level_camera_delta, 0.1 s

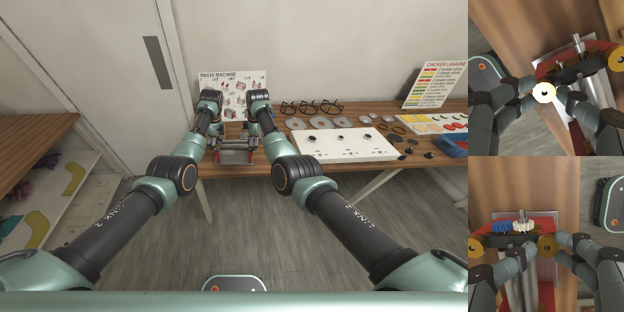R 83 538 533, 0 100 0, 3 0 -100, 18, tips 0 -18 146, 12 17 147, -12 17 146. L -80 539 533, 0 100 0, 47 0 88, 19, tips 0 19 146, 12 -18 147, -12 -17 147. Base. Head 0 49. Camera 671, 0 76 65, 100 0 0

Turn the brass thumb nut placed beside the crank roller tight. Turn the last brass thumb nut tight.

R500501500500500500497t500503499i500497499m500497500 L501500500500550500482t500486494i500509497m500509496 B500500500 E500500
